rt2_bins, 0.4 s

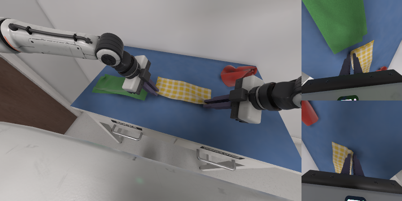R 434 -158 784, 37 38 -85, -93 8 -37, 10. L 447 75 783, 30 -42 -86, 92 -9 37, 10. Base. Head 14 54. Camera 141 18 1145, 57 14 -81, 25 -97 0

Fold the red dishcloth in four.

0 126 126 132 128 128 128 217 126 130 132 128 128 128 216 128 128 128 128 128
